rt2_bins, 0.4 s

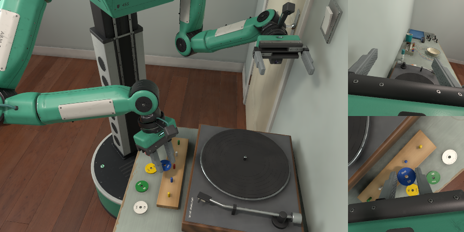R 480 -186 876, 33 5 -94, 16 -99 1, 37. L 568 131 1109, 79 -61 -7, -61 -79 -2, 110. Camera 899 -465 1532, -58 43 -69, 59 81 0

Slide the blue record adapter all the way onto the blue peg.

0 143 130 122 128 128 128 190 128 128 128 128 128 128 0
